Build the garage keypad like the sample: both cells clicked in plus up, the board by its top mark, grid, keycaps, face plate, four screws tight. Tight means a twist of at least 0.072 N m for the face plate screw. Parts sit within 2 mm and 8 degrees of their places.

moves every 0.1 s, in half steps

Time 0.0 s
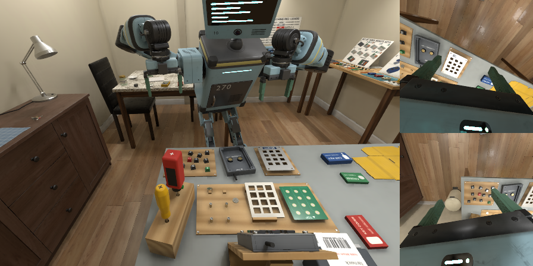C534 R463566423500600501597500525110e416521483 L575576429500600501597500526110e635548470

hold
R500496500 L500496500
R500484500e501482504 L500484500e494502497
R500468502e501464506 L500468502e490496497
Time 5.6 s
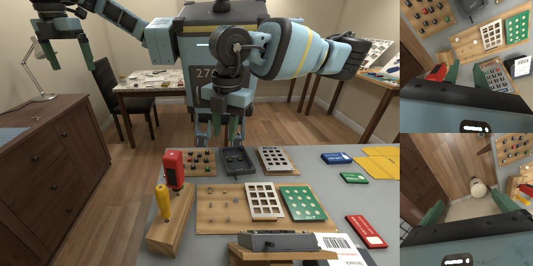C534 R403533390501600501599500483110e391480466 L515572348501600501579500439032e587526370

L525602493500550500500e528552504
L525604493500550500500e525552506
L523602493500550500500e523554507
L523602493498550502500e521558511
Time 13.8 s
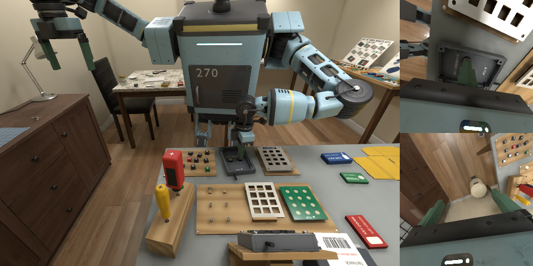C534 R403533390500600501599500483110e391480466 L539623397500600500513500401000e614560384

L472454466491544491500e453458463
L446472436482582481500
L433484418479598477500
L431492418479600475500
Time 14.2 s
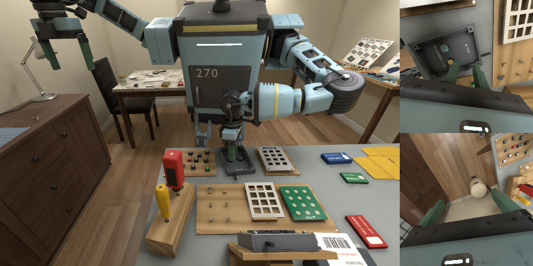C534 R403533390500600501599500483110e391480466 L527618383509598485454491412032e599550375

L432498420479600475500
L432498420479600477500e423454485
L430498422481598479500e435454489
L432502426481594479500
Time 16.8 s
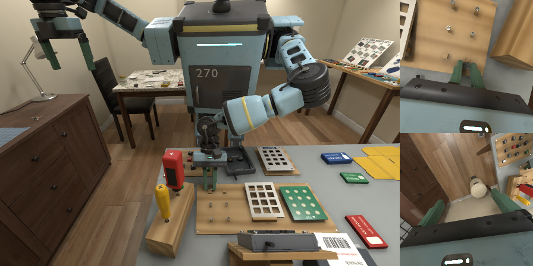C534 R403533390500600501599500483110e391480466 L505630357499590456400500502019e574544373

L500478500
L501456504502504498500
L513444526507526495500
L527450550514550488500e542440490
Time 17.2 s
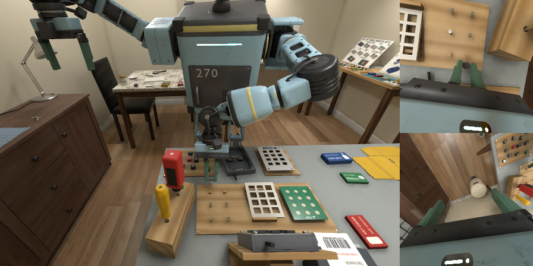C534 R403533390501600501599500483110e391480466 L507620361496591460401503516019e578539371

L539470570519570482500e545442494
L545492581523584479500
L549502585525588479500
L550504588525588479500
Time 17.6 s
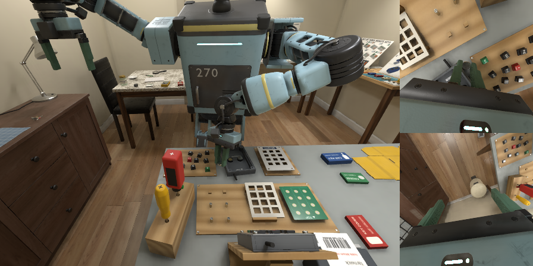C534 R403533390501600501599500483110e391480466 L517618378491597479429508570019e587528371

L551504586523588479500
L549504582523584479500
L541514566521566483500
L530526547514548488500
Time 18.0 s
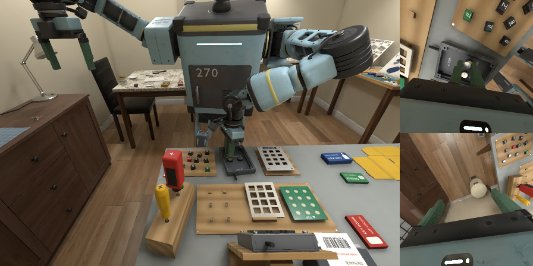C534 R403533390500600501599500483110e391480466 L527620393498600498478502598019e590524371

L517536527509528493500
L507536511505512497500
L504522503
L502508502
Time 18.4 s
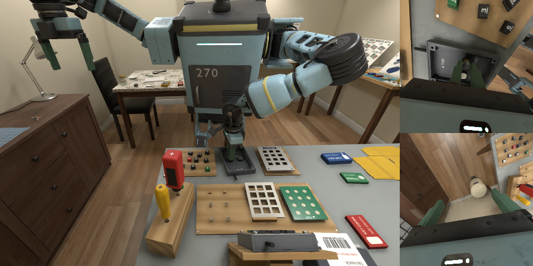C534 R403533390500600501599500483110e391480466 L529626396500600501487499599019e588528371

hold
hold
L498506500
L498512500498500498500
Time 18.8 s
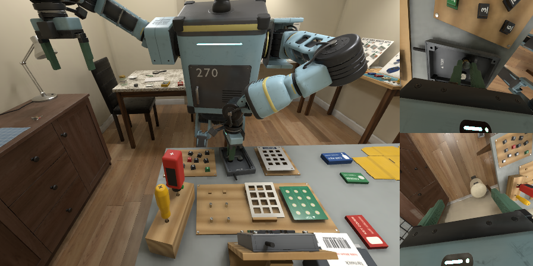C534 R403533390500600501599500483110e391480466 L528627396501600501487499599019e588528371

L500512500
L500508498
hold
L502504500
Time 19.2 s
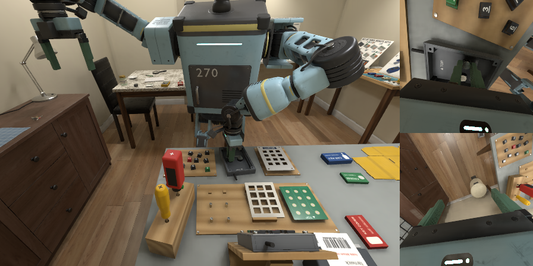C534 R403533390500600501599500483110e391480466 L528628396501600500487500599019e587529371

hold
L500502500
hold
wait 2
L500500500500500500510
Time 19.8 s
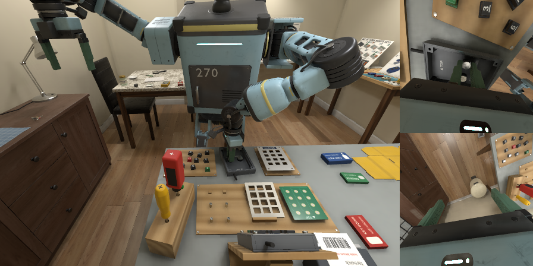C534 R403533390500600501599500483110e391480466 L529629396501600500487500599019e587530371

L500500500500500500505
hold
hold
L500498500
L500492500
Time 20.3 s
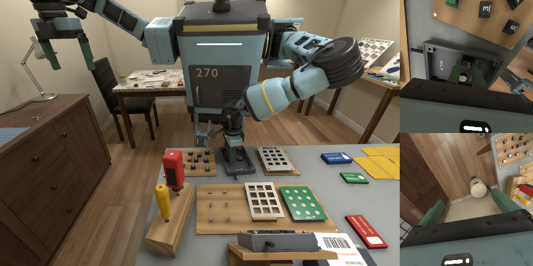C534 R403533390500600501599500483110e391480466 L529629396501600500487500599024e587530371

L500490500500500502476
hold
hold
hold
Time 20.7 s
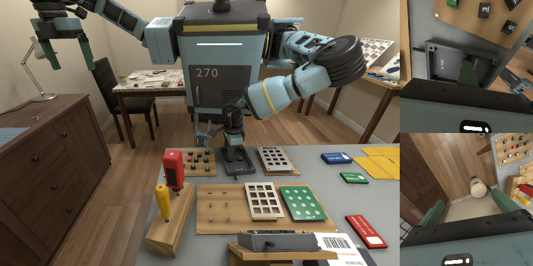C534 R403533390500600501599500483110e391480466 L529627396501600500487500599000e587529371

L500504502
L500510502
L500516500
L500518500
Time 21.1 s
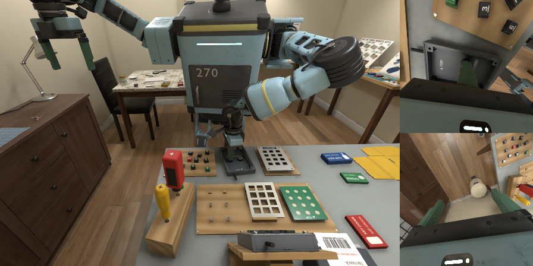C534 R403533390500600500599500483110e391480466 L529628396501600500487500599000e587530371

L500522500
hold
L502512500
L502498500
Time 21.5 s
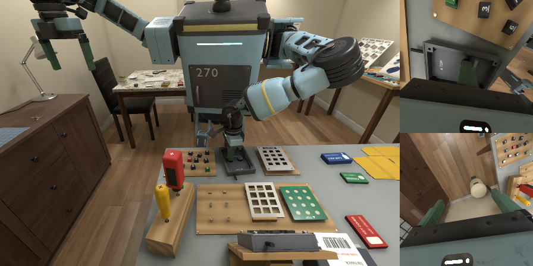C534 R403533390500600501599500483110e391480466 L528628396501600500487500599000e587530371

L500492500
L500492500
hold
hold
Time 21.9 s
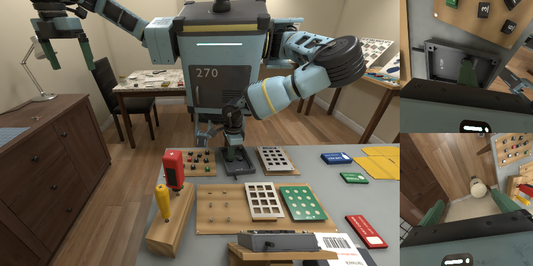C534 R403533390500600500599500483110e391480466 L529627396501600500487500599000e587529371

hold
L500474500
L503450494500498500540
L522446469500482500540e540452505
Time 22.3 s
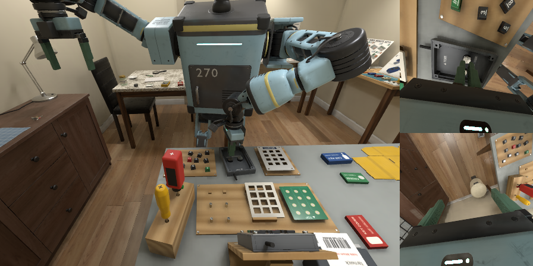C534 R403533390501600500599500483110e391480466 L529620395500600500485500599015e589525371

L544458442500462500540
L557476423500450500540
L564492416502446500540
L566500414500446500540
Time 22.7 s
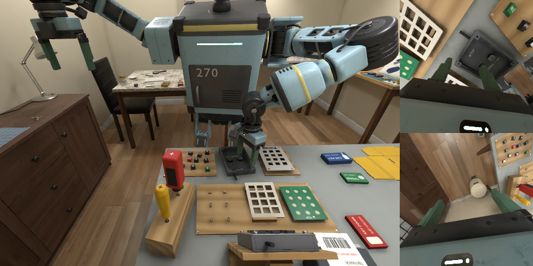C534 R403533390501600501599500483110e391480466 L542616378500600501450500586072e605519374

L565500412500446500540
L565500412500444500530e563518523
L565500412500444500500e556522522
L566502414500444500500
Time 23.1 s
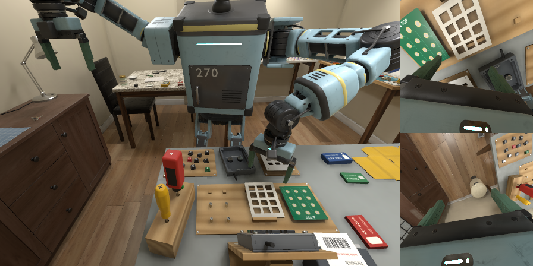C534 R403533390500600501599500483110e391480466 L556616359500600501419499558110e619522379

L565500412498446500500
L564500414498446500500
L564500414500446500500
L562500418500448500500
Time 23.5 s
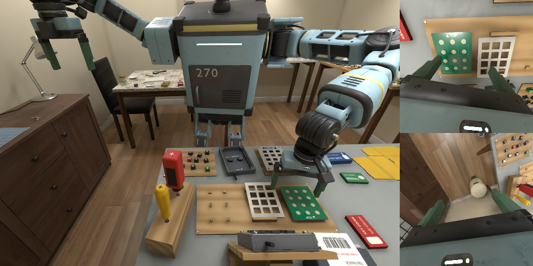C534 R403533390500600500599500483110e391480466 L570616340500600501402499520110e624525381

L555502427498454500500e496506497
L537516451498468500500
L518526472498484500500
L505522491500494500500
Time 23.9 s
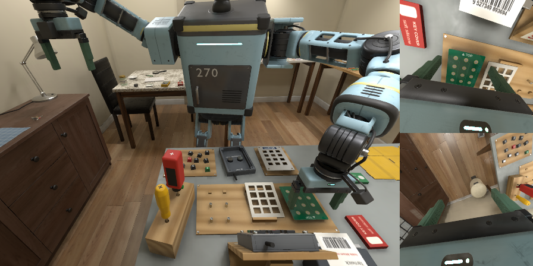C534 R403533390500600501599500483110e391480466 L577620331500600500400500500110e623527381

hold
hold
hold
L500516500500500498493
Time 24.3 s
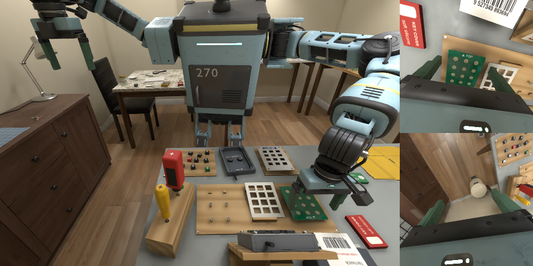C534 R403533390500600501599500483110e391480466 L577620331500600500400500500110e623528381

L500534500
L498538502
L498528500
L500514500
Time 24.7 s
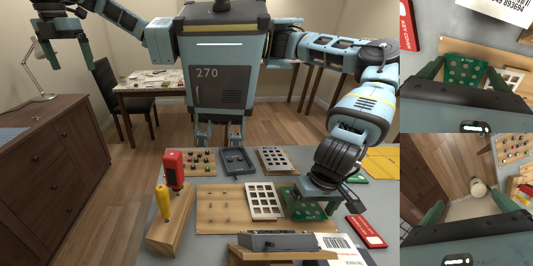C534 R403533390500600501599500483110e391480466 L576627331500600501400500500103e621532380

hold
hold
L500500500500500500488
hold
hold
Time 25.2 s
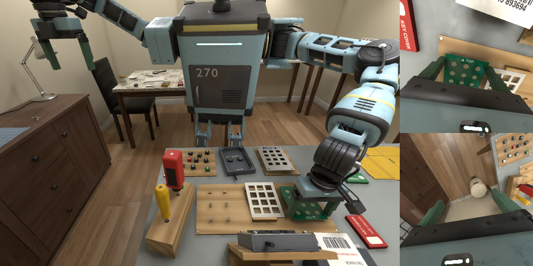C534 R403533390500600501599500483110e391480466 L577627331500600501400500500096e621532380

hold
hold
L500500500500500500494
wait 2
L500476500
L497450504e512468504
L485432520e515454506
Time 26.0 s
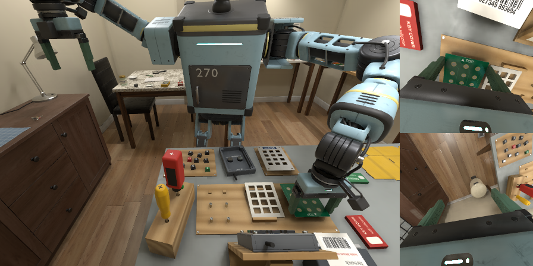C534 R403533390500600501599500483110e391480466 L576622331500600500400500500096e622529380

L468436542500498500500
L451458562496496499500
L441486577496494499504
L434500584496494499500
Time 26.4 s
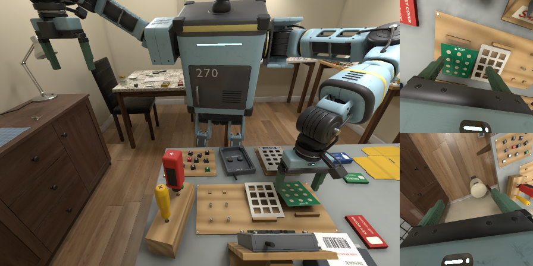C534 R403533390501600501599500483110e391480466 L567613343501600498400501497093e625522381

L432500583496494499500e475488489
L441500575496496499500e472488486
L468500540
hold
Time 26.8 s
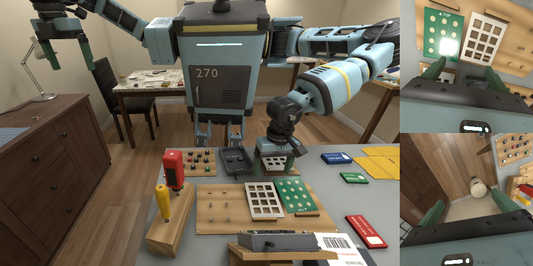C534 R403533390501600501599500483110e391480466 L556613358502600495400501494091e620520379

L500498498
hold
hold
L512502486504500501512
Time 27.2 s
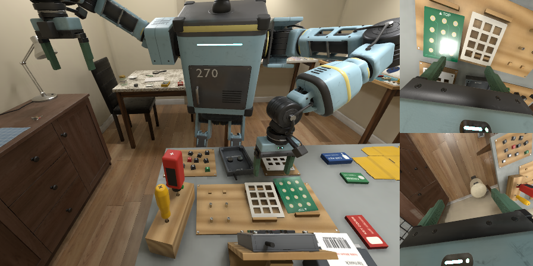C534 R403533390500600501599500483110e391480466 L556613358501600495400501494091e620520379

L528506472510498499500
L545510456516498500500
L554512445520498501500
L559514440522498501500
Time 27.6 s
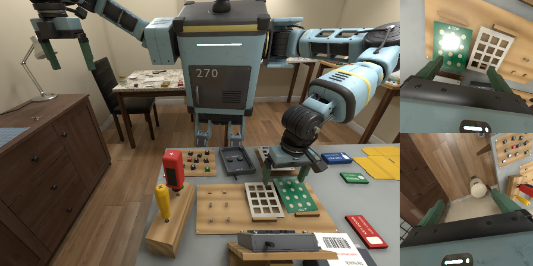C534 R403533390500600501599500483110e391480466 L564615349501600506400502493103e623523380

L557514441522498501500
L547518450518498500500
L535524464512498500500
L519530478506498499500e479520491
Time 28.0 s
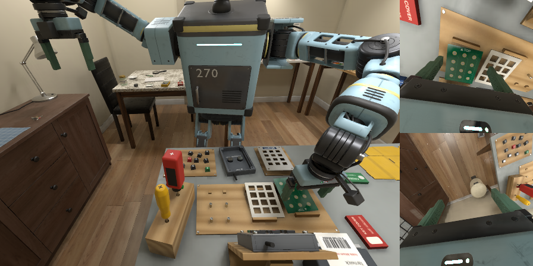C534 R403533390500600501599500483110e391480466 L574619338500598520400502491103e620530379

L510530489e483514492
L503520496500500500500
hold
L500498500500500500500
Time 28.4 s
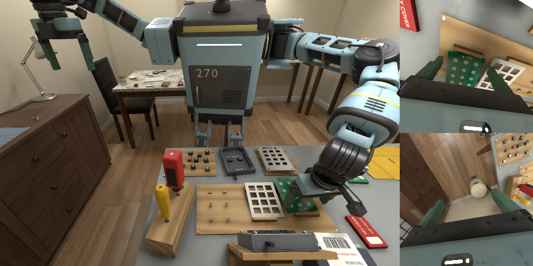C534 R403533390500600501599500483110e391480466 L575623337500598521400502491103e618532378

L500498500
L500504500
L499516504
L501528506
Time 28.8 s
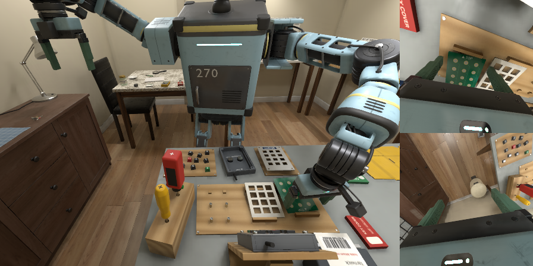C534 R403533390500600501599500483110e391480466 L576624337500598521400502491103e618532378

L501530506
L501526506
L501516504
hold
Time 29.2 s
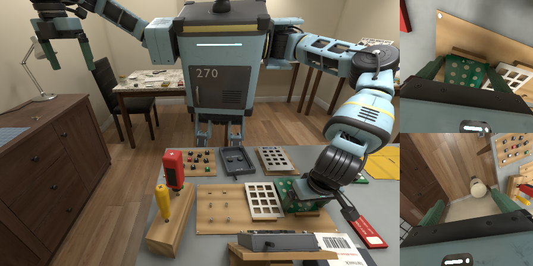C534 R403533390500600501599500483110e391480466 L576630339500598522400502491103e617536378

hold
L500500500500500500488
hold
hold
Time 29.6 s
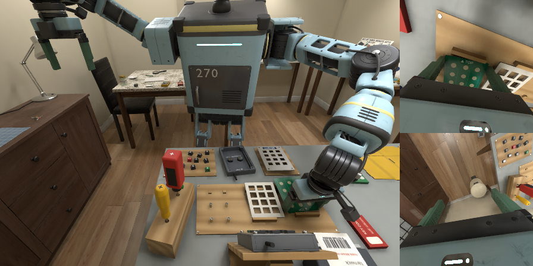C534 R403533390500600501599500483110e391480466 L576630339500598521400502491096e617536378

hold
L500500500500500500494
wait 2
L500476500
L498450502
L491426509498500500500e517452506
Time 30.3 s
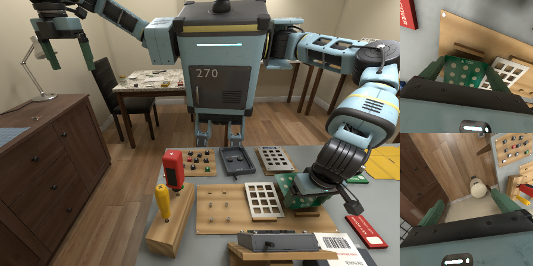C534 R403533390500600501599500483110e391480466 L575623339500598521400502491096e619533379

L481422522498500500500e521446509
L460444543492500499500e517456508
L443480565488498498500e509472505
L431492573486498500500e498478500
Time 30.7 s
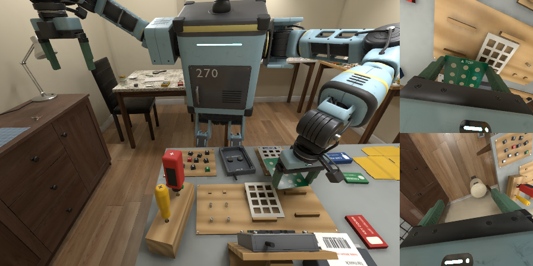C534 R403533390500600501599500483110e391480466 L566613349501599513401502490096e623523380

L431498577486498500500e487484494
L431500575486498500500e479488491
L431500575486498500500e466490485
L431502575486498500500e452492479
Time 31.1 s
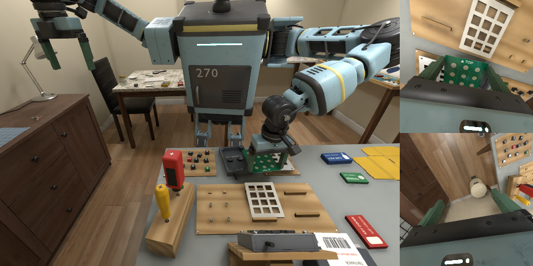C534 R403533390500600501599500483110e391480466 L551613366501600502401502488096e618520378

L433502574486498498500
L436502570486498498500
L443508563488498500500
L457522545492500501500
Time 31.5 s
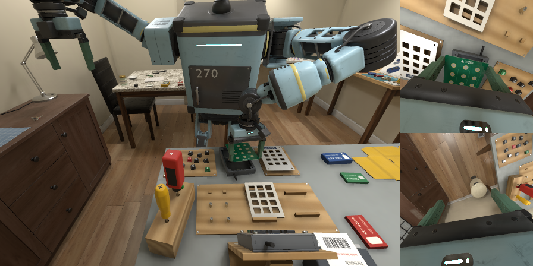C534 R403533390500600501599500483110e391480466 L538614380502600491401501487096e605521373

L474534529496500499500
L488540512
L497538504
L500524500
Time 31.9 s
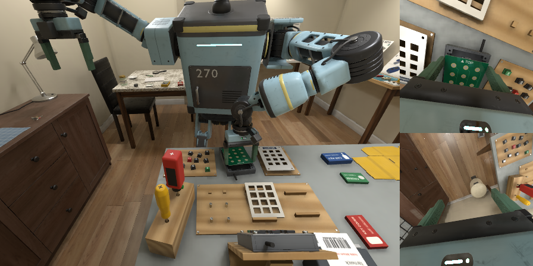C534 R403533390500600501599500483110e391480466 L536622383503600490401501487096e599527372

hold
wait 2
R500500500
L500500500498502500500
L500502500
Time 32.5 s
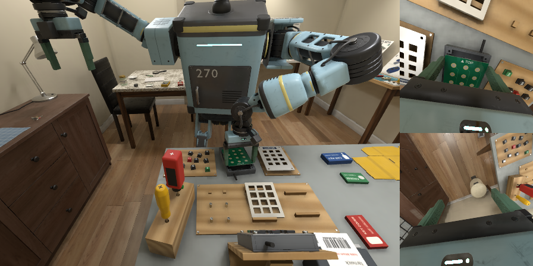C534 R403533390500600501599500483110e391480466 L536623383502599490401501488096e598528372

L500504500
L500504500
L500504500
L500508502
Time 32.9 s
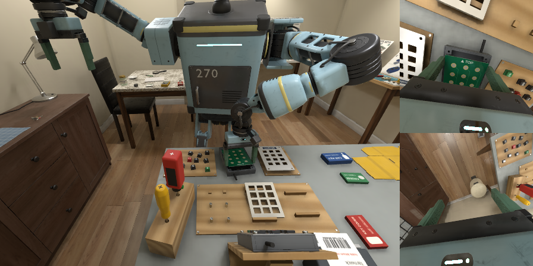C534 R403533390500600501599500483110e391480466 L536624383502599489401501488096e598528372

L500510502
L499506504
L499502504
hold
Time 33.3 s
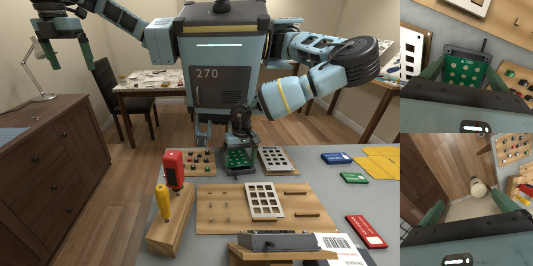C534 R403533390500600501599500483110e391480466 L535625383502599489401501488096e598529372

hold
hold
L500500500500500500510
L500500500500500500506
hold
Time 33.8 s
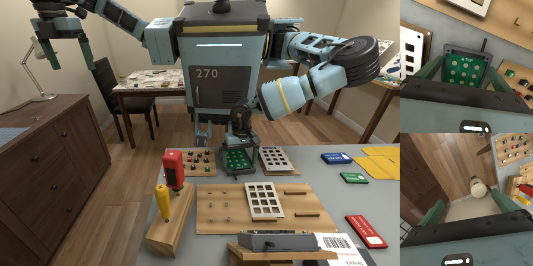C534 R403533390500600501599500483110e391480466 L535625383502599490401501488102e598529372

hold
hold
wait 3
L500476500500500500508
L500456500500496500500
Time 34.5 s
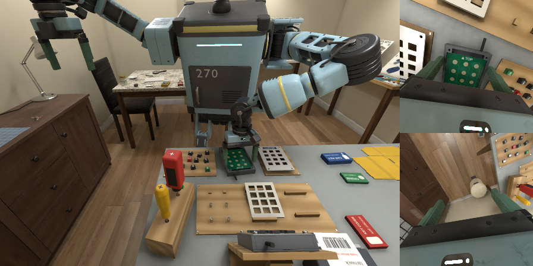C534 R403533390500600501599500483110e391480466 L535622383502599489401501488102e598528372

L505462491500474500500e508474503
L510484483500448498500e508492503
L511492477500436498500e508502501
L511494475500432498500e510506501
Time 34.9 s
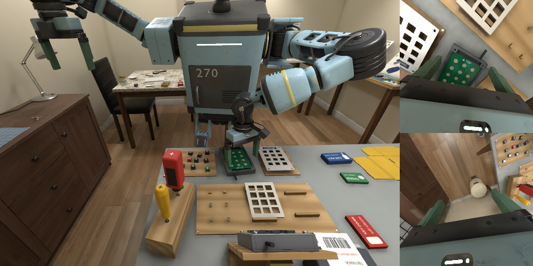C534 R403533390500600501599500483110e391480466 L537618380507599491413502452110e600525372

L514496472500418498500e512510502
L515496466498404498500e512510504
L519502466500398498500e514514504
L517502466500396498500e516512504
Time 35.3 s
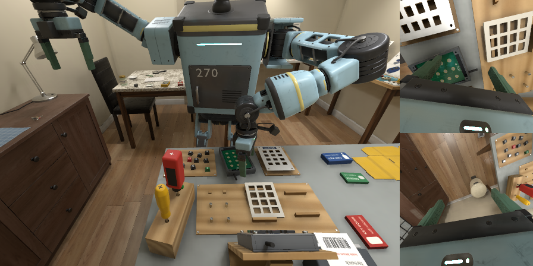C534 R403533390500600501599500483110e391480466 L541617373513599498466503406110e603528373

L517502466500394498500e514512502
L515500466500394498500e516510504
L515500466500396498500e518512504
L513498465498396498500e515508506
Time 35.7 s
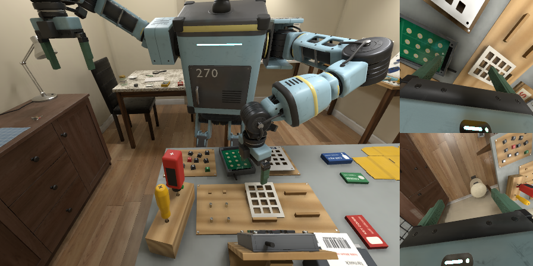C534 R403533390500600500599500483110e391480466 L544617365512599509544503410110e606530374

L515502468500396498500e518510504
L511498463500396498500e517506506
L513502465500396498500e517508506
L511498465498402498500e517504506
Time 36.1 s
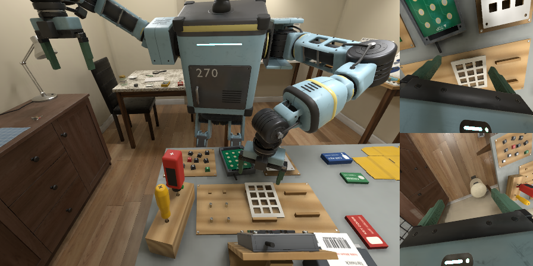C534 R403533390500600500599500483110e391480466 L547617358504599515595501468110e610532375

L510510475500424498500e512510504
L505514480500448500500
L503512490498474500500
L501504496498492500500
